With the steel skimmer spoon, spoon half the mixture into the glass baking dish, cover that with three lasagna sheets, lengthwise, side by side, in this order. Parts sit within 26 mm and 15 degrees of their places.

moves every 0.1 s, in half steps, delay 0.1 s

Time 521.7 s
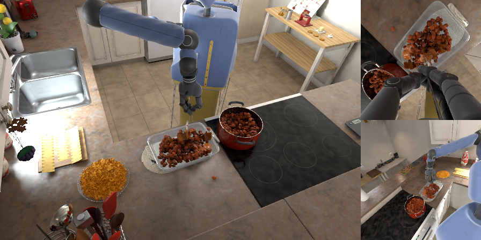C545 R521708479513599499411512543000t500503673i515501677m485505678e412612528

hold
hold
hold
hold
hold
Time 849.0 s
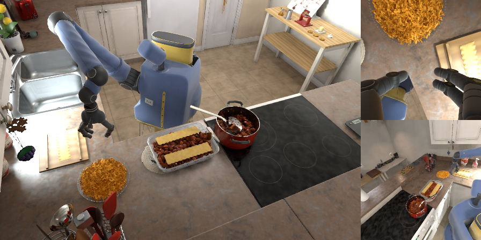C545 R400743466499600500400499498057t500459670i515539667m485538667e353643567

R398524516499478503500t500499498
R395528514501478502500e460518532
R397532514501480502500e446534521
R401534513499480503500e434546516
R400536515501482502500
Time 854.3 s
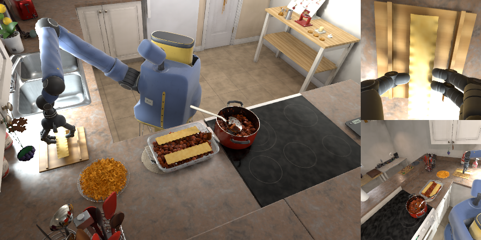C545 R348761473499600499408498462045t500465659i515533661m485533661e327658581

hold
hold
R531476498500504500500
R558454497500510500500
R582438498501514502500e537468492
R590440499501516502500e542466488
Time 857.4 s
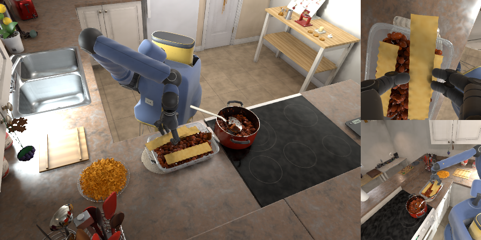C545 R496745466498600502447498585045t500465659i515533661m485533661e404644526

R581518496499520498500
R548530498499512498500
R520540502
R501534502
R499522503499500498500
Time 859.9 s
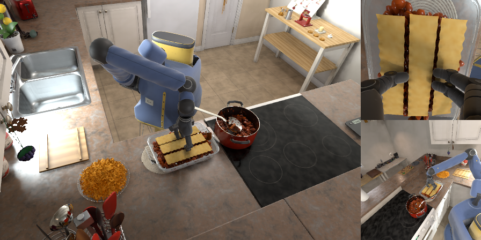C545 R512754465499600502461498592052t500462664i515536662m485536662e414651516

R503474501t500500499i500502503
R503472501
R501482502
Rt500499500
hold
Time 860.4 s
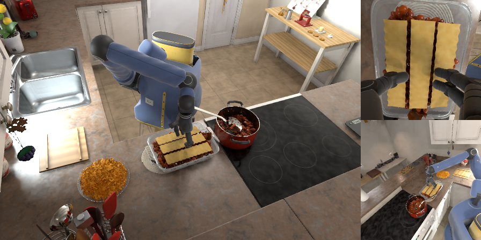C545 R512748465500600502460498592054t500462664i515539666m485538665e415649519

R503498501
hold
hold
R503498501
R503496501
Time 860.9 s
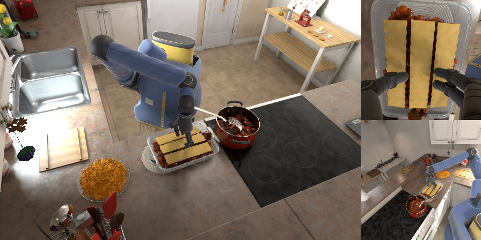C545 R512748465499600502460498592055t500461664i515539666m485538665e415649519

hold
hold
hold
hold
hold
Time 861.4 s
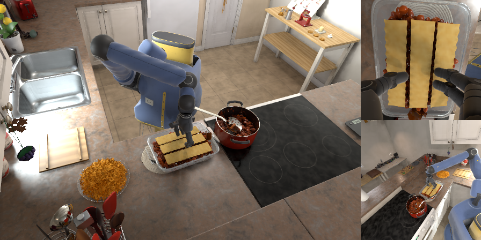C545 R512748465499600502460498592055t500461664i515539666m485538665e416649519

hold
hold
hold
R503498501500476500500t500503496i500495494m500495495
R503498501500448500500t500505495e511482521
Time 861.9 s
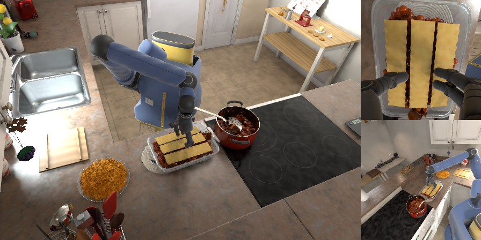C545 R512748465499600502459498591055t500461664i515538665m485538665e416649519

R503498503500422500500t500504495i500495496m500495496
R501498504499406498500i500497499
R501500502501398497500
R500498500501396497500t500501500
R500498500501396497500t500498503m500499500e519472542
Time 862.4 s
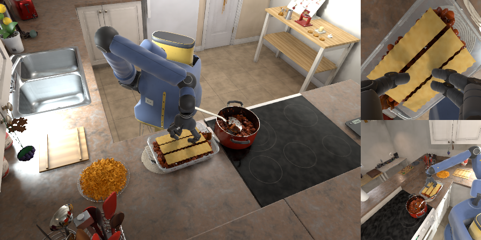C545 R512748465499600502406498533044t500465658i515532660m485532660e420642527

R501498502499402498500t500501501i500497499m500496499
R501498502499420498500t500499501i500499500m500499500
R503500501499442498500t500503498i500498499m500498499
R500518500497468499500t500502499i500501500m500501500
R500534500496490501500t500500499i500500499m500500499
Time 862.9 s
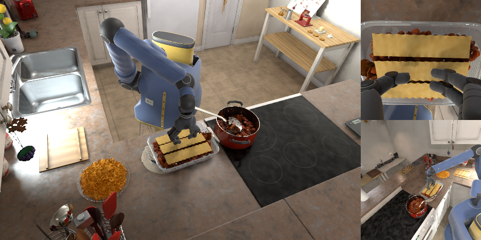C545 R512749465499600501408499462042t500466659i515530660m485530660e425636537

R500534500496500501500t500501500i500502501m500502501
R500524500
R496516499t500501500
R490514497
R490514497
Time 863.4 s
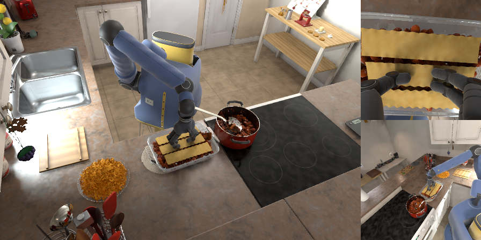C545 R511756464498600499408498461042t500467658i515531660m485531660e424638534

R495516497
R505514503
R513514506
R513516508i500502501
R508516506t500499502
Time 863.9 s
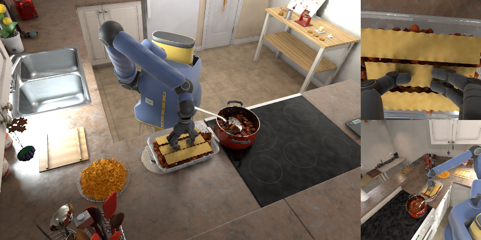C545 R512757465498600499408498461041t500468657i515531659m485531659e424638533

R497516499t500498502m500501502
R488516496i500501502m500501502
R490516497
Rt500498503
R508516506i500503503m500503503
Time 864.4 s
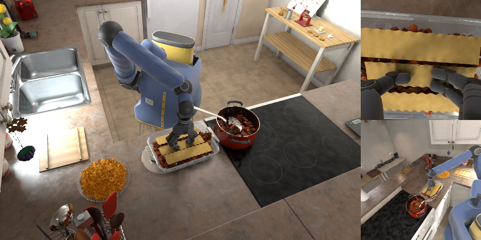C545 R511758464499600499408498461041t500467657i515530659m485530659e423639533

R515516508
R510516505t500498503i500504503m500504503
R501516502
Rm500503503
Rt500496503i500503503
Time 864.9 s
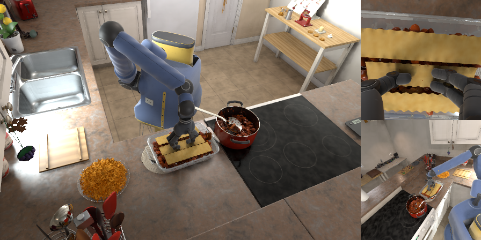C545 R511758464498600499408498461040t500468658i515531659m485531659e424639533

hold
hold
R501500502t500496503
R501482502t500495503m500504503
R503470503i500504503m500504503
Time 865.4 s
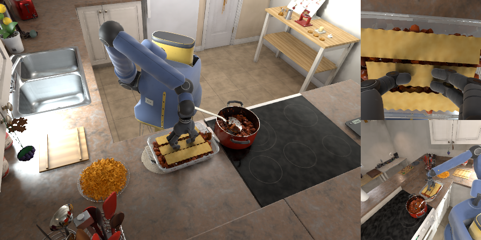C545 R511757464498600499408498461042t500467659i515532661m485532661e424638533

R503462503
R503458501t500502498i500499499m500499499
R501460502t500509496i500494497m500493497
R501476502t500514493i500489495m500489495
Rt500514494i500488495m500488495
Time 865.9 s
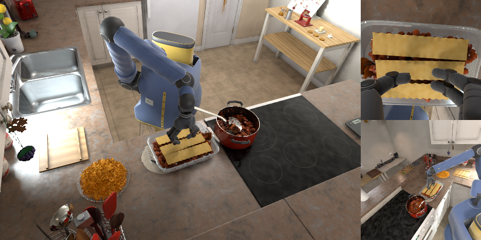C545 R512747464498600499408498461039t500469658i515531661m485531661e425635538

Rt500495501i500502500m500503500
hold
R503498501t500490504
hold
hold
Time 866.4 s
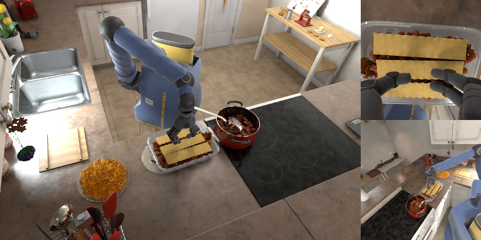C545 R512747464498600499408498461041t500467659i515531660m485531660e425635538

hold
hold
hold
hold
hold
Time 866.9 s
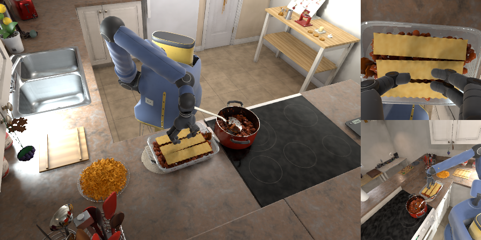C545 R512747464498600499408498461042t500467659i515531660m485532660e425635538

hold
hold
hold
hold
R503498503502502499500
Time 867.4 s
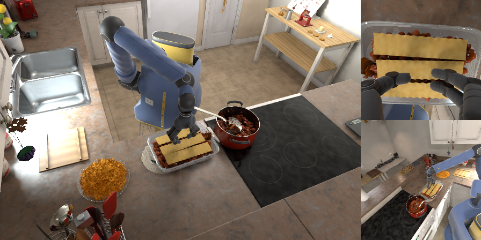C545 R512747464498600499408498461042t500467659i515531660m485532660e425635538

R511496502506510498500
R520496504511520494500
R527496506515528493500
R532492506516532492500
R532492508518534492500
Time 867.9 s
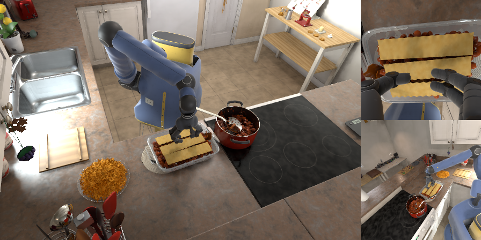C545 R517746465504600509402506480042t500467659i515531660m485532660e423640530

R532494506518534492500
R530494507518532492500
R530494507518532492500
R530494507518534492500
R530494507518534490500
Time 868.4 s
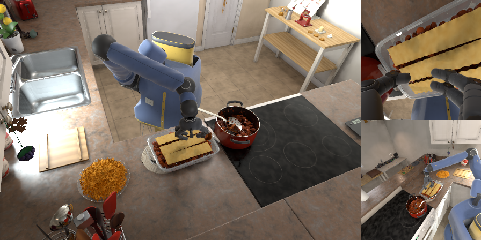C545 R524745467515597521401513509042t500467659i515531660m485532660e417648519

R530494507518532490500
R528494507520532491500
R529494509518532492500
R530494509518534490500
R532494508518534490500
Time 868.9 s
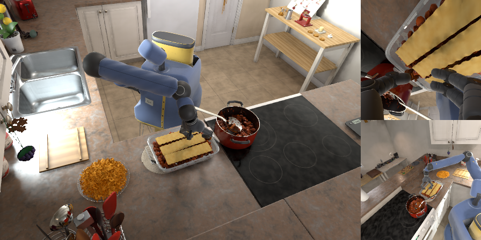C545 R532743469530591530410517541042t500467659i515531660m485532660e407663505

R532494508518532492500
R537496511518532492500
R544500512518534490500
R551504512518534490500
R554504511518532490500
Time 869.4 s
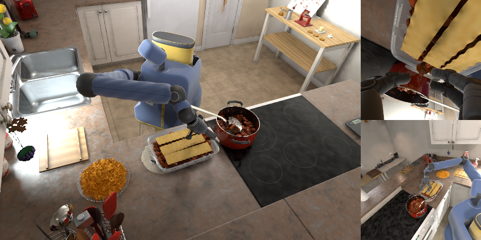C545 R543743471547582532429514569042t500467659i515531660m485532660e399682492

R558506514518532490500
R558506514518532490500
R553506514516528490500
R544506512513522494500
R534508512507514496500
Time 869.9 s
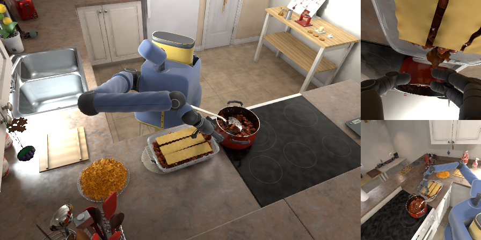C545 R557745474561573529452506587042t500467659i515531660m485532660e398702481

R522510509
R511506507499502498500
hold
hold
hold
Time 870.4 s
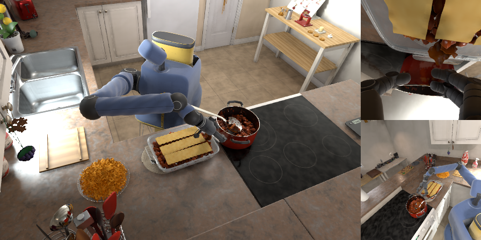C545 R561746475564572527456505590042t500467659i515531660m485532660e400707479

hold
hold
R503504497
R504510492
R502510493
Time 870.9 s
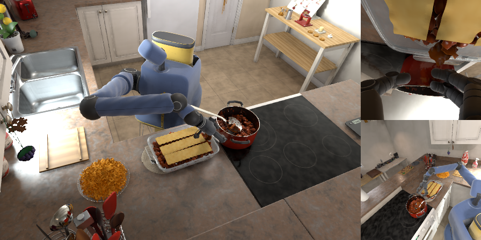C545 R561747474564572527456505590042t500467659i515531660m485532660e400707479

R499508496
R496506499
R496506501
R496506501
R497506499
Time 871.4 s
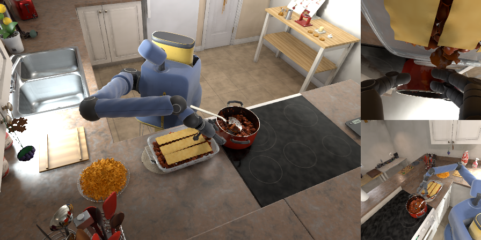C545 R560749474564572527456505590042t500467659i515531660m485532660e399708478

R497504499
hold
hold
hold
hold
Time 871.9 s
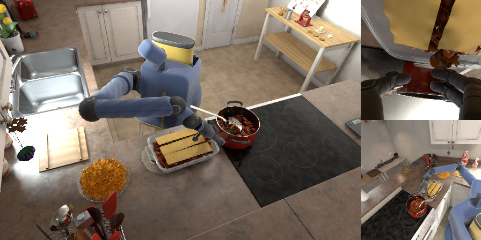C545 R560750473564572527456505590042t500467659i515531660m485532660e399709478

hold
hold
hold
hold
hold
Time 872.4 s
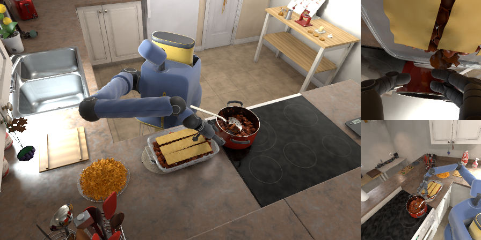C545 R560750473564572527456505590042t500467659i515531660m485532660e399709478

R500502500
R500504500
R499506498
R499506498
R497504497
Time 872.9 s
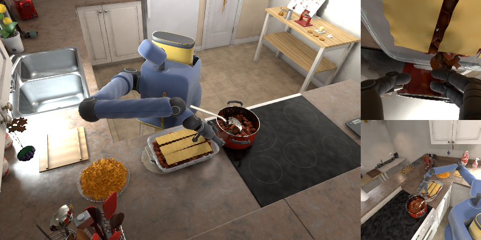C545 R559751473564572527456505590042t500467659i515531660m485532660e398710478

R497504499
hold
hold
hold
R503490501
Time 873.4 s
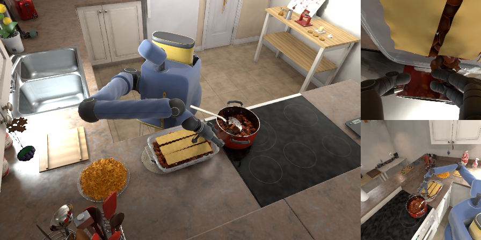C545 R559752472564572527456505590042t500467659i515531660m485532660e398710478

R503482501
R503478503
R503476503
R501472502
R498470501
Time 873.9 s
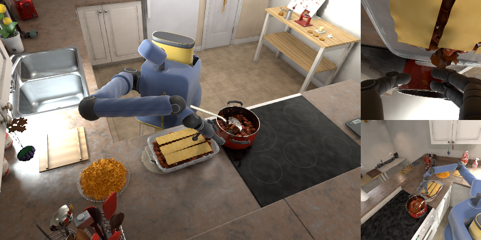C545 R559747472564572527456505590042t500467659i515531660m485532660e399707479

R500480500
R502490499
hold
hold
hold
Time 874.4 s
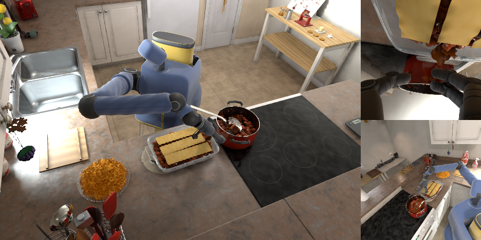C545 R559744472564572527456505590042t500467659i515531660m485532660e399706479

hold
hold
hold
hold
R478472493499500503500t500499500i500502500m500501500
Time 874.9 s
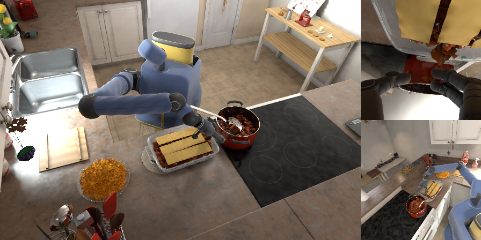C545 R559744472564572527456505590042t500467659i515531660m485532660e399706479

R454446484497498505500t500495505i500510511m500510511e475450527
R432436481496498508500t500488515i500517518m500517518e464434537
R420442481495496510500t500475517i500518514m500518514
R407454481491496511500i500519508m500519508
R400468485492494513500t500486504
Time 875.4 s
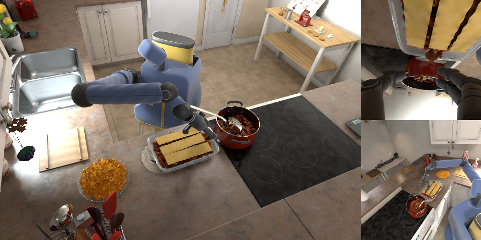C545 R540731467558577525454506588086t500444677i515552677m485553677e389690489

R397476489492494515500
R397478489491494516500t500497499i500503500
R397480489491494516500
R397480489491494516500t500499500
R397480489491494516500
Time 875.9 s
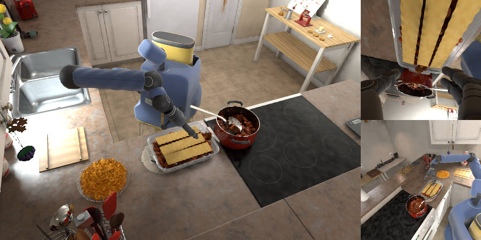C545 R514726464549584522449507586100t500438677i515560678m485560678e378678501

R397480489491494516500
R397480489491494518500
R398480486491494518500
R399480488491494516500e496434575
R397482489491496516500
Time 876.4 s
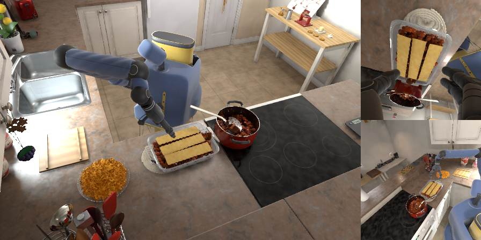C545 R486720460537591517444508582100t500438677i515560678m485560678e370662519

R395480489491496516500
R401480489491494516500
R418484490492494515500e526438571
R438488491496498512500e535438573
R467492496497500510500e526460546
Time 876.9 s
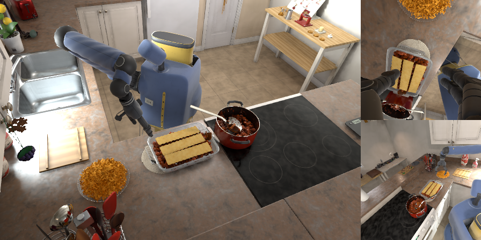C545 R460716457526596511439507579100t500438677i515560678m485560678e370648538

R489498499e514484516
hold
hold
R503498503500500500500
hold
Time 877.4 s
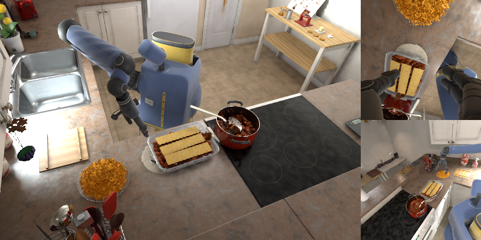C545 R457716457524597510439507579100t500438677i515560678m485560678e373643544

hold
R504498501
hold
hold
hold
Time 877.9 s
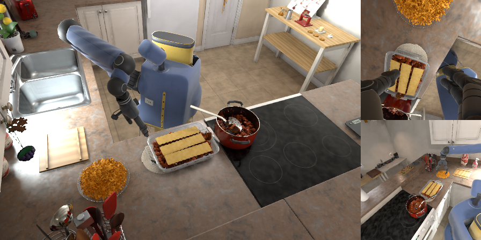C545 R457716457524597510439507579100t500438677i515560678m485560678e373643544

hold
hold
hold
hold
hold
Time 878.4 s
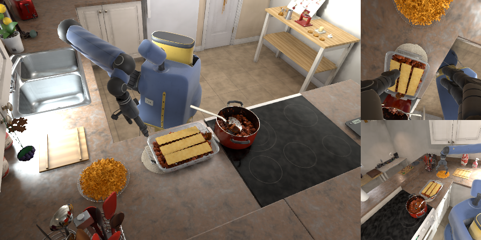C545 R457716457524597510439507579100t500438677i515560678m485560678e373643544

hold
hold
hold
hold
hold
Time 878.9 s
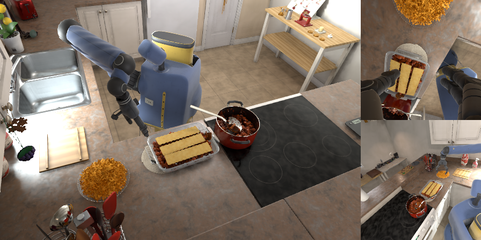C545 R457716457524597510439507579100t500438677i515560678m485560678e373643544

hold
hold
hold
hold
hold
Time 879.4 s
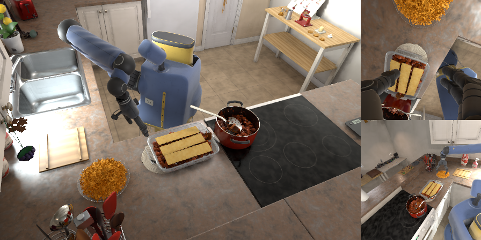C545 R457716457524597510439507579100t500438677i515560678m485560678e373643544

done
